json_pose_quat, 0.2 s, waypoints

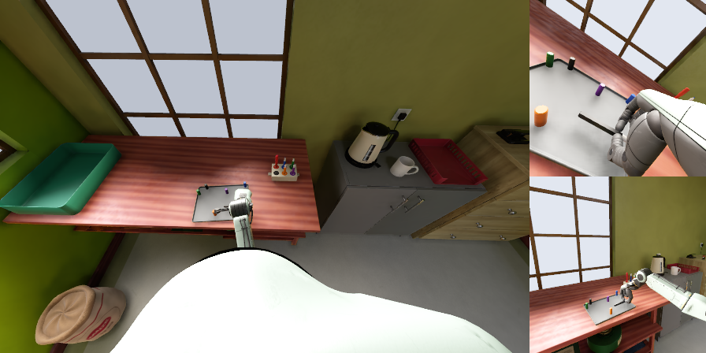R 568 -40 824, 6 6 -100, 94 -33 4, 0, tips 23 42 128, 25 67 131, 8 53 78, -13 51 69. Camera 102 -23 1650, 59 -19 -79, -30 -95 0
{"arm": {"position": [0.568, -0.040, 0.824], "rotation": [0.006, -0.816, -0.577, -0.042], "gripper": 0.000, "thumb": [0.023, 0.042, 0.128], "index": [0.025, 0.067, 0.131], "middle": [0.008, 0.053, 0.078], "ring": [-0.013, 0.051, 0.069]}}

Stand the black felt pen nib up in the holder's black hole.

{"arm": {"position": [0.568, -0.040, 0.836], "rotation": [-0.002, -0.816, -0.577, -0.037], "thumb": [0.023, 0.045, 0.127], "index": [0.026, 0.063, 0.129], "ring": [-0.013, 0.050, 0.070]}}
